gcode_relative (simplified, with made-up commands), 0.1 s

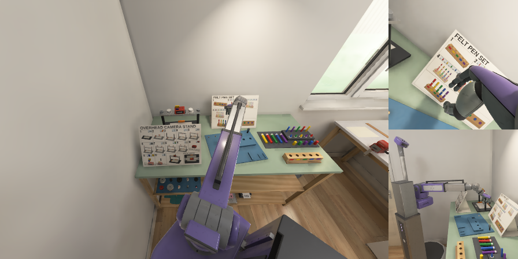R 369 -722 1012, 3 -1 -100, 70 -72 3, 34, tips 15 23 122, 24 72 123, 6 72 123, -9 31 78, -18 32 70. Base. Head -49 44. Camera 10 107 1668, 48 -54 -69, -75 -66 0

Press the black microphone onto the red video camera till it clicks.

G91 G1 X-18.0 Y-13.2 Z-6.8
